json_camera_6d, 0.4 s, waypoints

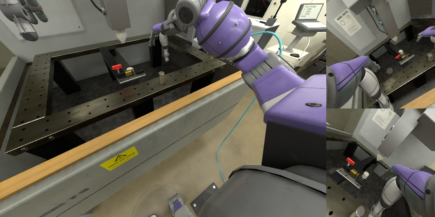R -18 -258 488, -11 44 89, -58 -76 30, 96, tips 15 -12 123, 24 105 124, 6 106 125, -10 40 66. L -207 -139 172, 0 64 76, 53 65 -55, 96, tips 15 12 123, 21 -106 124, 4 -106 125, -13 -107 122. Camera 1366, 0 -64 -76
{"right": {"position": [-0.018, -0.258, 0.488], "rotation": [-0.808, 0.483, -0.338, -0.579, -0.756, 0.304], "gripper": 0.096, "thumb": [0.015, -0.012, 0.123], "index": [0.024, 0.105, 0.124], "middle": [0.006, 0.106, 0.125], "ring": [-0.010, 0.040, 0.066]}, "left": {"position": [-0.207, -0.139, 0.172], "rotation": [0.849, -0.405, 0.340, 0.529, 0.648, -0.548], "gripper": 0.096, "thumb": [0.015, 0.012, 0.123], "index": [0.021, -0.106, 0.124], "middle": [0.004, -0.106, 0.125], "ring": [-0.013, -0.107, 0.122]}}

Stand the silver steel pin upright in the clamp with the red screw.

{"right": {"position": [-0.003, -0.223, 0.492], "rotation": [-0.934, 0.277, -0.225, -0.357, -0.714, 0.602], "gripper": 0.096, "thumb": [0.015, -0.012, 0.123], "index": [0.023, 0.106, 0.124], "middle": [0.006, 0.106, 0.125], "ring": [-0.010, 0.041, 0.066]}, "left": {"position": [-0.207, -0.139, 0.172], "rotation": [0.849, -0.405, 0.340, 0.529, 0.648, -0.548], "gripper": 0.096, "thumb": [0.015, 0.012, 0.123], "index": [0.021, -0.106, 0.124], "middle": [0.004, -0.106, 0.125], "ring": [-0.013, -0.107, 0.122]}}
